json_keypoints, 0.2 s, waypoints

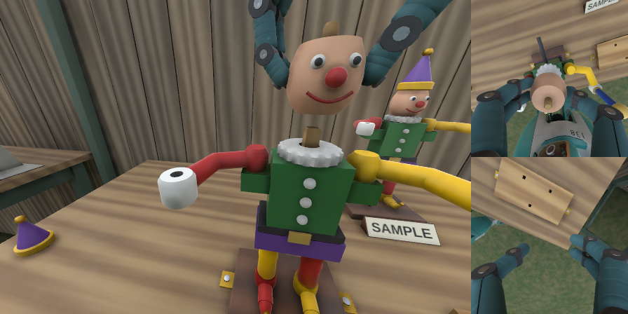R 354 -395 1006, 0 0 -100, 69 -73 0, 60, tips 0 -39 145, 12 38 146, -12 38 147. L 353 34 1079, 0 1 -100, -9 -100 0, 44, tips 0 31 145, 12 -30 146, -12 -32 147. Base. Head 25 22. Camera 192 39 1059, 84 39 -38, 42 -91 0
{"right": {"points": [353.8, -395.0, 1125.6, 326.6, -365.8, 1005.6, 381.5, -423.9, 1005.6], "thumb": [0.0, -38.9, 145.3], "index": [11.5, 38.0, 146.5], "middle": [-11.5, 38.4, 146.7]}, "left": {"points": [353.6, 33.9, 1198.9, 350.2, 2.5, 1078.8, 356.2, 66.5, 1079.1], "thumb": [0.0, 30.5, 144.9], "index": [11.5, -29.8, 146.3], "middle": [-11.5, -31.8, 146.6]}, "base": [0.0, 0.0, 0.000], "head": [0.436, 0.387]}

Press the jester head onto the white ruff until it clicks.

{"right": {"points": [353.7, -395.4, 1125.6, 326.4, -365.8, 1005.5, 381.8, -424.4, 1005.6], "thumb": [0.0, -39.1, 145.9], "index": [11.5, 38.3, 146.5], "middle": [-11.5, 38.6, 146.2]}, "left": {"points": [354.2, 33.8, 1197.2, 351.6, 9.5, 1077.1, 356.2, 59.0, 1077.2], "thumb": [0.0, -3.0, 131.4], "index": [11.5, -3.5, 138.0], "middle": [-11.5, -2.8, 137.6]}, "base": [-0.1, -0.1, 0.000], "head": [0.434, 0.387]}
